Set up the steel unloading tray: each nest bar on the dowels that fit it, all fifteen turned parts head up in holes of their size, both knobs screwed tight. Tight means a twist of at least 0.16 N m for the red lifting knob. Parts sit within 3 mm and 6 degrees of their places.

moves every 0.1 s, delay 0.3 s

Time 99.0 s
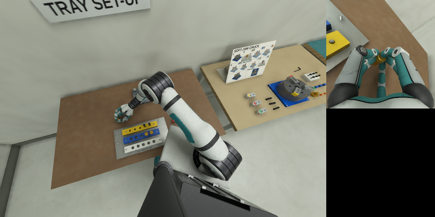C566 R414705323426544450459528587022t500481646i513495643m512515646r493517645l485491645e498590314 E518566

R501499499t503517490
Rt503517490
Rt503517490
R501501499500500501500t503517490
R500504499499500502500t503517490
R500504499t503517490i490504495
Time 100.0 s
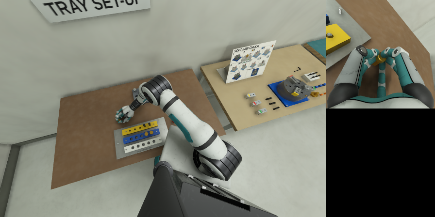C566 R413711323425543450458528586022t500481646i513495644m512515646r493517645l485491645e497596316 E518566

Rt503517490
Rt503517490
Rt503517490
Rt502513493i493503496m490480487r501482491l509515493
Rt501505498i497501499m498492497r500494498l503505498
Rt500499500i501500500m501500500r499500500l499500500
Rm501500500r499501500
Rt500500499m500500499l498500500
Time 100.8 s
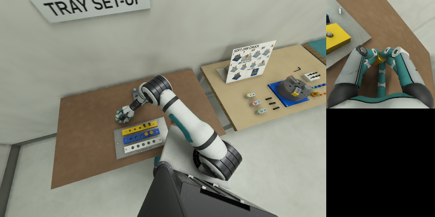C566 R413711323425542450458528586022t500481646i514495644m512516646r493517645l485490645e496597316 E518566

Rt500500499i500500499m500500499r498501500
Rt500497499i502499499m502501499r497502500l496500500
Rt500492500i509497501m505506499r493506501l491499501
Rt500489500i516495502m507509499r488509501l487499501
R500499499t500488501i516495502m507510500r487510501l486499501
Ri511497502m505508501r491507501l490499501
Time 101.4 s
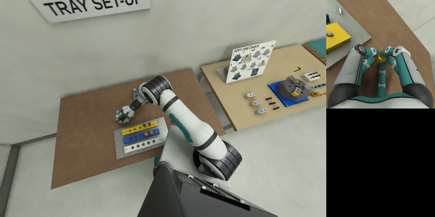C566 R413711323425543450458528586029t500477645i517494643m514518646r492520645l482490645e496597316 E518566

Rm502504501r495504501
Rr495504502l495500501
Rr495505502l494500501
Rr494505502
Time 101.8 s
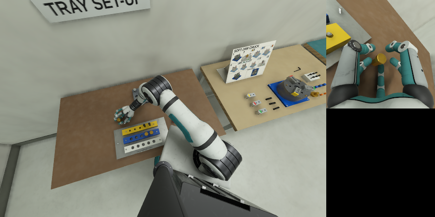C566 R413711323425542450458528586052t500465646i532489646m521528646r482527645l470489646e496597316 E518566

Rr494505502l493500502
Rr494506502
Rl493500502
Rl493500501
R502501500r494506501l492500501
R506498502501500499500r494507501
R510496505501500498500
R512494506501500498500
R511492506502500498500
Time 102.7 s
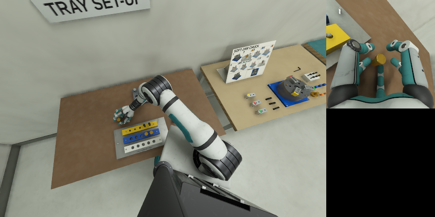C566 R413711323425543450458528586055t500464646i534489647m521529647r480528647l467489647e496596316 E518566

R510491506502500498500r501499500l502500500
R509491505502500497500r503496499l505500499
R506491502505500492500r504496499
R502489500509500487500
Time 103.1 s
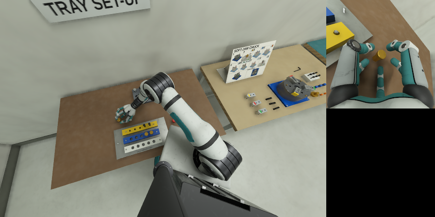C566 R417709325426546451459527587061t500464646i534489647m521529647r474534647l460489647e499592316 E518566

R500488498510499485500r502498500
R499488498510499485500
R499489498510500485500
R500489498510500485500
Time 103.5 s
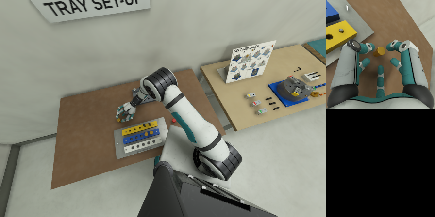C566 R420705327434560456463525590057t500464646i534489647m521529647r478531647l465489647e500581312 E518566

R500489498510500485500
R499489498511500485500
R496493496510500485500
R493496494510500485500
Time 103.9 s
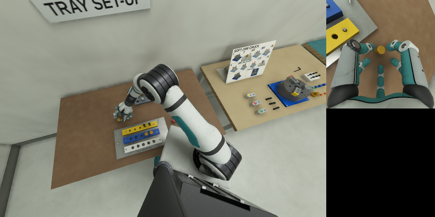C566 R420701327449579466467519593056t500464646i534489647m521529647r479529647l465489647e499571304 E518566

R492499493510500485500
R492499493510500486500
R493499492510500486500
R493498493510500485500
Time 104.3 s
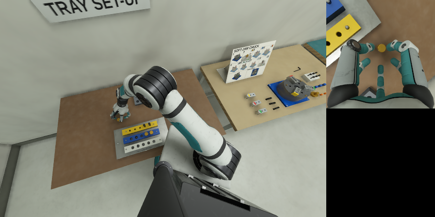C566 R419699326466591477470513595056t500464646i534489647m521529647r479529647l465489647e496568298 E518566

R493499493510500485500
R493499494509500486500
R496499496506501492500
hold
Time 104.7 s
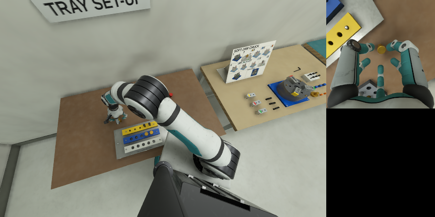C566 R415699324490599493472504596056t500464646i534489647m521529647r479529647l465489647e488571289 E518566

hold
R502499500500500500500
hold
Rt500497501i505498501m502503501r498502501l496499501
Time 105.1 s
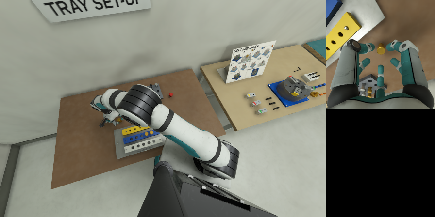C566 R414699323500600500473500596056t500464646i534489647m521529647r479529647l465489647e486573287 E518566

Rt500484505i517494503m509513504r491513504l484495503
Rt500469505i544485502m520527504r480527504l456485502
Rt500456500i561480490m526536500r473537500l435479488
Rt500464496i554483484m520528497r480528497l448483484
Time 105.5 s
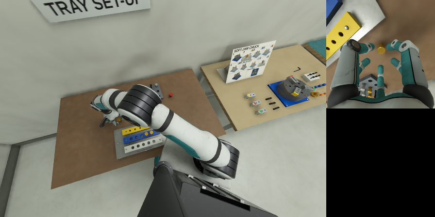C566 R414699323500600500473500596060t500462647i537488647m522531647r478531647l463488647e486573287 E518566

Rt500478495m513518495r487518495l472491486
Rt500491497l487496491
Ri507498494l490497492
Rl492497493
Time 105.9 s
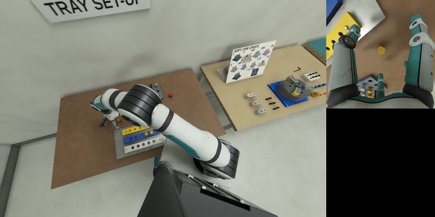C566 R414699323500600500473500596151t500415649i600467640m548567649r451567649l400468639e486573287 E518566

Rt500507500i506498495m499498500r501498500
Rt500511500m496495500r504495500
R501498500t500512500m495492500r505493500
Rt500509499m494492499r506492499
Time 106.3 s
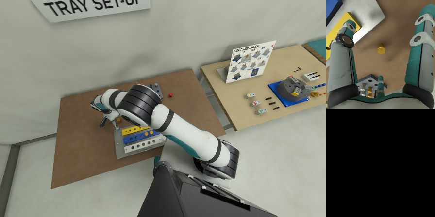C566 R414699323500600500473500596158t500410647i608465634m552572647r448572647l389464630e486573287 E518566

Rt500506499m494492499r506492499
Rt500505500m494492500r506492500
Rt500505500m494492500r506492500
Rt500506500m493491500r506491500
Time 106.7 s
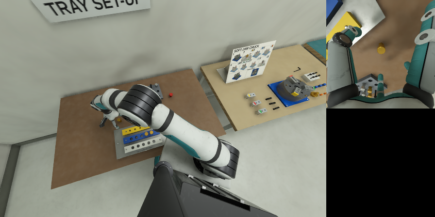C566 R414699323500600500473500596134t500425646i613464629m544561647r455561647l387463629e486573287 E518566

Rt500507500m493491500r507491500
Rt500507500m493491500r507491500
R502500500t500507500m493491500r507491500
Rt500508500m493490500r507490500
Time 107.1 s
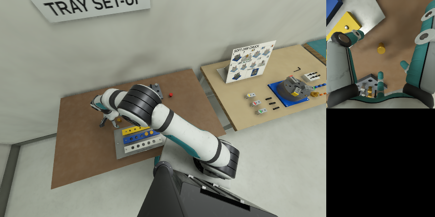C566 R414699323500600500473500596116t500431646i613464629m538552647r462552647l387463629e486573287 E518566

Rt500508500m493490500r507490500
Rt500508500m493490500r507490500
Rt500509500m493490500r507491500
Rt500510500m493491500r507491500
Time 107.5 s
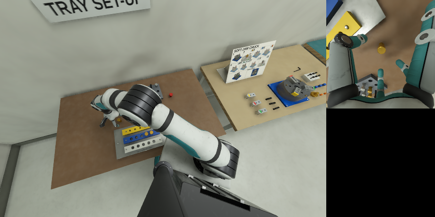C566 R414699323500600500473500596087t500442647i613464629m528539647r471540647l387463629e486573287 E518566

Rt500510500m493491500r507491500
Rt500511500m493491500r507490500
Rt500511500m497495500r503495500
Rt500511500m497495500r503495500
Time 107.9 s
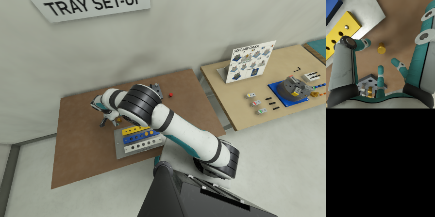C566 R414699323500600500473500596061t500454647i613464629m520528647r479529647l387463629e486573287 E518566

Rt500511500
Rt500506499m499498499r501498499
Rt500508496i497501502m495493496r506492496l503501502
Rt500502500i500499500m500499500r501499500l500501500
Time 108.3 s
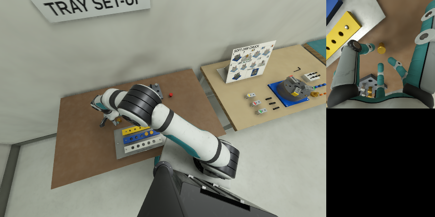C566 R414699323500600500473500596043t500466647i613464629m516522647r483523647l387463629e486573287 E518566

Rt500500501i501500499m500499500r501500500l499500500
Rt500507497i498501502m496495497r504495497l502500502
Rt500499501i499500500m501502501r499502501l499499500
Rt500499501i502499498m501501501r499501501
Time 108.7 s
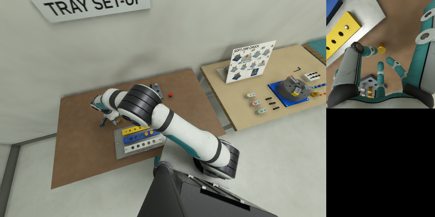C566 R414699323500600500473500596032t500473645i612463630m514518645r487519646l388464630e486573287 E518566

Rt500504499i502499498m498497499r502497499l502501502
Rt500500501i504499496m502502501r498502501l500501500
R500506500500501500500i504499496m502503501l498500498
R499516499500503500500i504499496
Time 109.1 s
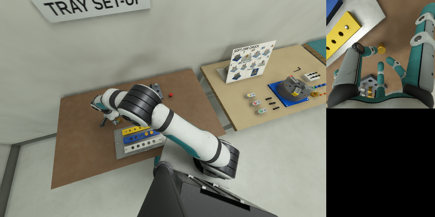C566 R414699323500600500473500596030t500475645i610464632m513518645r487518645l388464630e486573287 E518566

R499523499500504500500
R499522500500503500500i503499497l497499497
R501515500500502500500t500504500m498498500r502497500
R501506500t500505500m497497500r503496500
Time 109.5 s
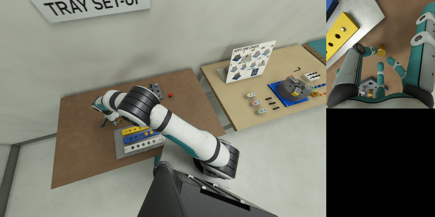C566 R413704323500600500476500597034t500474647i610464632m515520646r485520646l390465632e485575288 E518566

R501501500t500505500m497497500r503496500
Rt500504500m497496500r503496500
R501500499t500501500m500499500r501499500l498499498
R501500499t500507496i502499498m497495497r504494496l499499499
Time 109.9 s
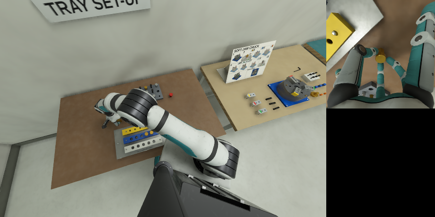C566 R413710323500600500478500598027t500479647i610464632m513518646r487517647l389465631e483580289 E518566

Rt500512493i498500501m494491494r507491494l503500502
Rt500513493i495502504m493491494r507490494l506502505
R501491500t500513493i494502505m493491494r507490494l506502505
R501479499t500514492i496501503m492490494r508489493l506502505
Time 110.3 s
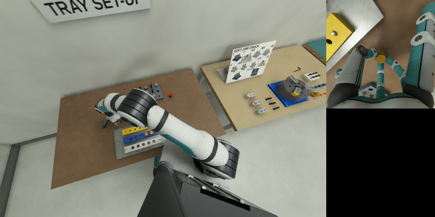C566 R413710323500600500478500598022t500482646i608465633m512516646r489516646l390464632e483580289 E518566

R510471494500496500500t500515491m491489493r509488492l506502505
R524471485500489500500i499501501l506502504
R534477478500484500500t500517489i498501501m490487491r510486490l503501502
R539486474500482500500t500519488m489486490r511485489l502501501
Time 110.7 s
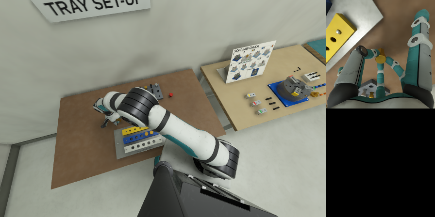C566 R414705322500600500478500597022t500482645i601467639m511516646r489516646l396466637e484578288 E518566

R541494473500481499500m489485490l503501502
R542497473500481499500t500519488i496501502m489485489r512484489l504501502
R542498473500481499500t500520487i495501503m488484489r512484488l504501502
R542499473500482500500
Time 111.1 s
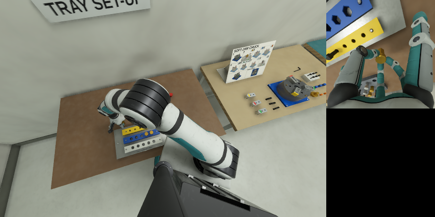C566 R430697312500600500452500588021t500483645i599468640m511516645r489515646l402468641e494559282 E518566

R542501473500482500500i496501502m488485489l503501502
R542502474499482499500l504501502
R536506477499484499500
R528511482500487500500i498501501l501501500
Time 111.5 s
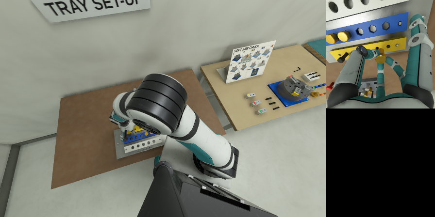C566 R446697301499600501432499573021t500483645i594469643m511516645r489515646l406469643e500552278 E518566

R518511489500492500500i498501501l501501500
Ri498501501m488484488l502501501
R502500499i498501501
hold
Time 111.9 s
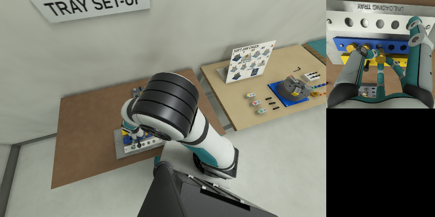C566 R460701292500600500417499556021t500483645i591470644m511516645r489515646l409470644e503547274 E518566

hold
R501500500500502500500
R501501500500504500500
R501503500
R501503500500501500500
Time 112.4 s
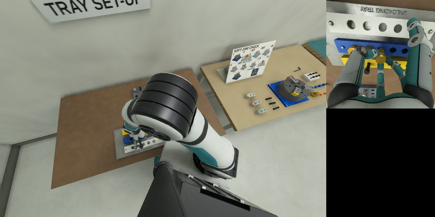C566 R461702292500600500417500556021t500483645i589471645m511516645r489515646l411471645e503548274 E518566

R501504500
R501504500
R501504500
R501504499
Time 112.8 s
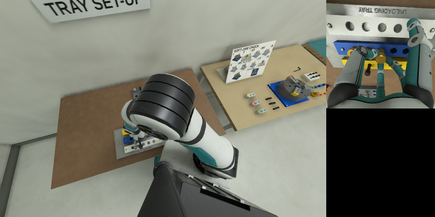C566 R461703292500600500419500558021t500483645i589471645m511516645r489515646l411471645e502549275 E518566

R501504499
R501503500
R502503500m487484488r513483488
R502504500t500519488m488485489r512484488
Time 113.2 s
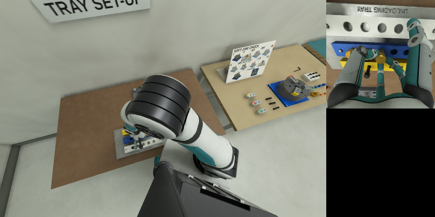C566 R461706292500600500419500558021t500483645i589471645m511516645r489515646l411471645e500550275 E518566

R501504500t500510495m494493495r506492495
Rt500499500m500499500r500499500
R501500499m500501500r500501500
R501500499m500501500r500501500
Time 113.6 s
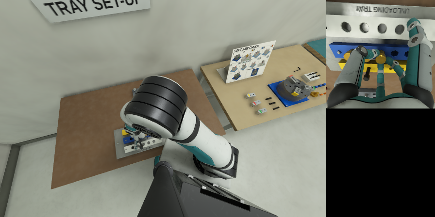C566 R461707292500600500419500558021t500483645i589471645m511516645r489515646l411471645e499551276 E518566

Rt500500499m500501499r500501499
Rt500499499m501501499r499501499
Rt500497500m502502500r498502500
Rr498502500
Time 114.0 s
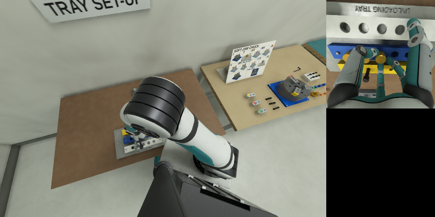C566 R461708292500600500419500558025t500481645i589471645m512518646r488517646l411471645e498552276 E518566

Rt500499500m501501500r499501500
R501489501500501500500t500498500i511496494m501501500r499501500l488496493
R501474504500502500500t500497501i517494489m501501501l483494489
R501469517500505500500i517495489r499501501l482494488
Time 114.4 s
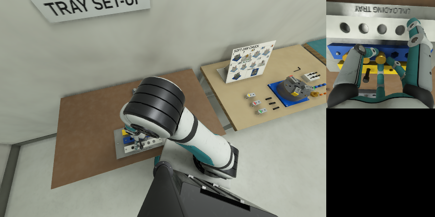C566 R461709291500600500419500558030t500478645i589471645m514519645r486519646l411471645e498552276 E518566

R500474535500509500500i511497491l487496490
R498484548500512500500i508498493l492497494
R498493554500514500500
R499499555500514500500i502499498l498499498
